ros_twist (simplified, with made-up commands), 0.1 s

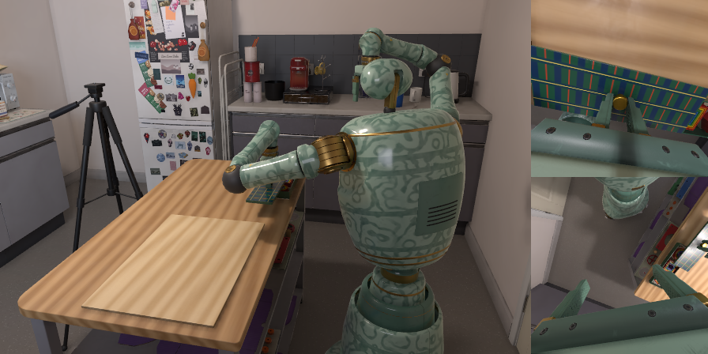R 387 -140 394, 0 0 -100, 0 100 0, 110. L 470 254 79, 0 1 -100, 75 -66 -1, 23. Base. Camera -877 953 695, 83 -42 -36, -46 -89 -2

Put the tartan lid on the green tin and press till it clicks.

right_twist: {linear: {x: 0.000, y: 0.000, z: 0.000}, angular: {x: 0.00, y: 0.00, z: 0.00}}
right_gripper: {position: 0.110}
left_twist: {linear: {x: 0.131, y: -0.211, z: -0.003}, angular: {x: 0.00, y: 0.00, z: 0.00}}
left_gripper: {position: 0.010}
cmd_vel: {linear: {x: 0.000, y: 0.000}, angular: {z: 0.00}}
